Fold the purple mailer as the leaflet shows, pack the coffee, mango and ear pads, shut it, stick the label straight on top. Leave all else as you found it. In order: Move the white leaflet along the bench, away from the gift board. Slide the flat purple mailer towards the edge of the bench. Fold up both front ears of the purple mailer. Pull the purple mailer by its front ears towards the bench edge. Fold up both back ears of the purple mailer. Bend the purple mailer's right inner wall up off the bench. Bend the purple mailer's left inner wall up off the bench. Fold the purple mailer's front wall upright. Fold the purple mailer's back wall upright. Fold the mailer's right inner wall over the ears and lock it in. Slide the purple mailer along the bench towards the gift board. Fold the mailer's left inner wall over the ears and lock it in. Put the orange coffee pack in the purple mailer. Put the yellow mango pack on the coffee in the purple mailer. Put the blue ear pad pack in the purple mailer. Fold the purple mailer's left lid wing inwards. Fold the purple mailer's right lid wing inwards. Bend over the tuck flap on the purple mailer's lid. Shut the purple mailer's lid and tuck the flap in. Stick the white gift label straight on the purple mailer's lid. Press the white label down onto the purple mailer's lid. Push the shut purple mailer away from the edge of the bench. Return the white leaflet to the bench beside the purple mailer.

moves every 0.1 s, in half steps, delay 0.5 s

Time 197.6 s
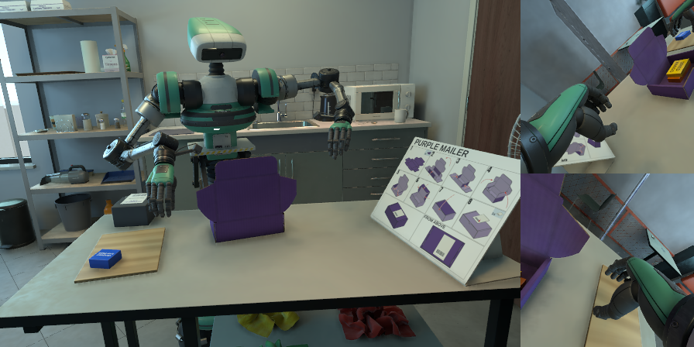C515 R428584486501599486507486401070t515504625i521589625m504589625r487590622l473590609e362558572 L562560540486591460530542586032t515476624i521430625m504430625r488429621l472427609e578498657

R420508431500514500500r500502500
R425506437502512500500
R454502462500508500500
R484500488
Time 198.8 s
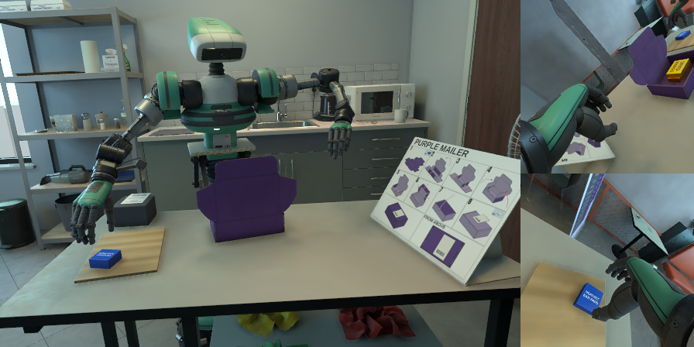C515 R393588457499599489487489401078t515500625i521593625m504593625r487594622l473592608e362551564 L562560540486591460530542586032t515476624i521430625m504430625r488429621l472427609e578498657

R502546500t500506500i500497500m500498500r500494500l500496501
R500536500t500504500i500495500m500495500r500496500l500493501
R498522501t500508500i500490500m500490500r500493500l500494500
Rt500510500i500489500m500488500r500495500l500495500
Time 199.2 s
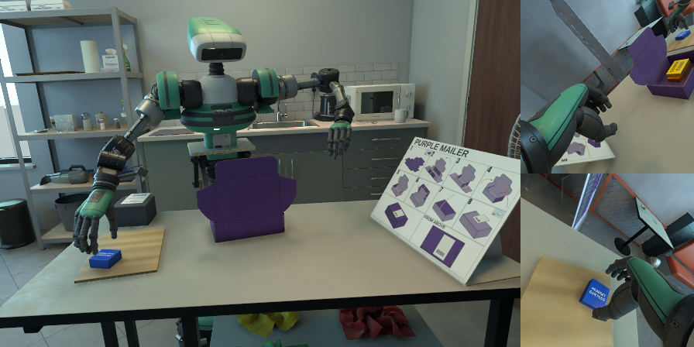C515 R394596457500600498483498401075t515502625i521592625m504592625r487592622l472592608e366552562 L562560540486591460530542586032t515476624i521430625m504430625r488429621l472427609e578498657

R500500500t500501500i500499500m501500500r500495500l500498500
Rt500505500i500499500m500501500r500495500l500497500
Rt500508500i500497500m500500499
Rt500508499m500497499r500499500l500498500
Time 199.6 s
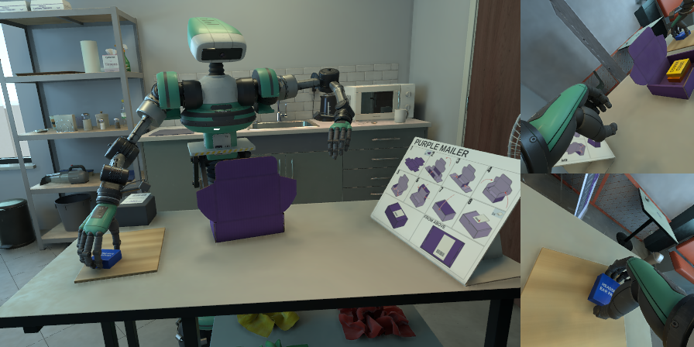C515 R395605457499600500482500402067t515506625i521587625m504588625r487587622l472586609e370554561 L562560540486591460530542586032t515476624i521430625m504430625r488429621l472427609e578498657

Rt500508499i500495500m500497500r500498500l500498500
Rt500508499i500494499m500497500l500497500
Rt500508499m500497500
hold
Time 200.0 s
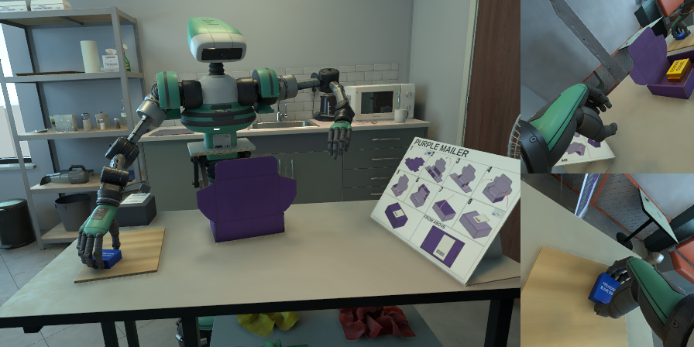C515 R395606457499600500482500402057t515511625i521582626m504584625r487581622l472581609e370555561 L562560540486591460530542586032t515476624i521430625m504430625r488429621l472427609e578498657

Rt500509499
hold
R500492500e492494498
R500456500
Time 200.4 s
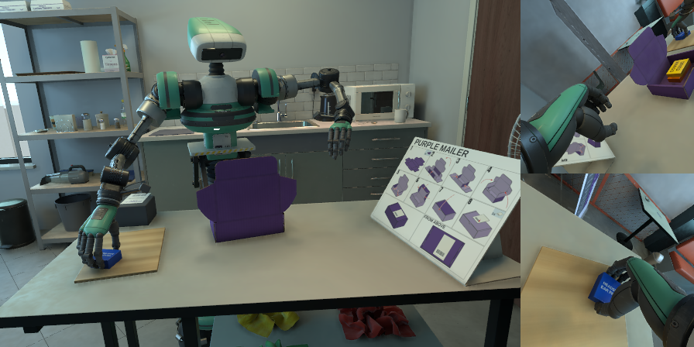C515 R395606457499600500482500402054t516512624i521581625m504581625r487580622l473578609e370555561 L562560540486591460530542586032t515476624i521430625m504430625r488429621l472427609e578498657

R505422505500498500500
R534432529498492500500
R565462557496488499500
R578480568496486499500
R580482569496484499500
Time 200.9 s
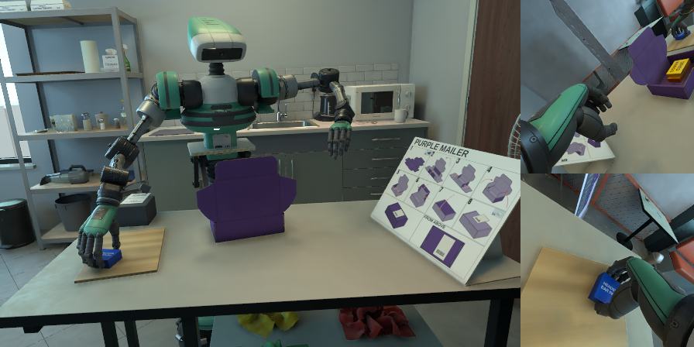C515 R395605457499600500482500402054t516512624i521580625m504581625r487580622l473578609e369554561 L562560540486591460530542586032t515476624i521430625m504430625r488429621l472427609e578498657

R580482569494484499500
R580482569494484499500
R578482568496484501500e499508514
R578482568496484499500
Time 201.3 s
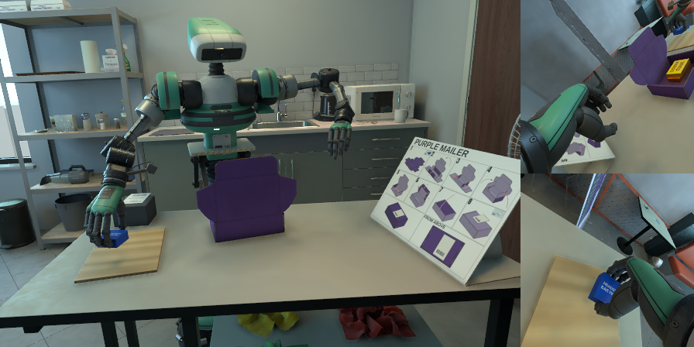C515 R402592463500600498486498401054t516512624i521580625m504581625r487580622l473578609e365553563 L562560540486591460530542586032t515476624i521430625m504430625r488429621l472427609e578498657

R578482568496484499500
R581484567496484499500
R585486557496488499500
R590492546496490499500
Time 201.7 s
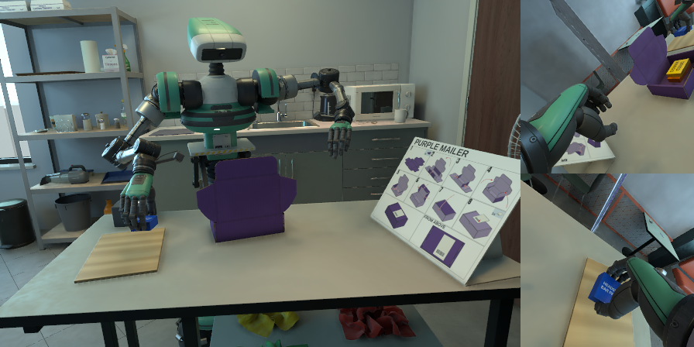C515 R419588477501600493498493400054t516512624i521580625m504581625r487580622l473578609e363557569 L562560540486591460530542586032t515476624i521430625m504430625r488429621l472427609e578498657

R596498535496490499500
R600502530498492500500t499509500r501498499
R600502528498494500500e571516478
R600504528498494500500
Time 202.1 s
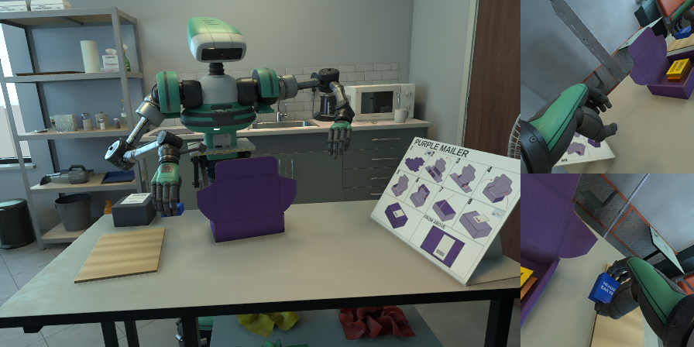C515 R436584492502599489509489401054t516512624i521580625m504581625r487580622l473578609e365559571 L562560540486591460530542586032t515476624i521430625m504430625r488429621l472427609e578498657

R600504528498494500500
R600502528498494500500
R600502528498494500500
R600502528496492499500
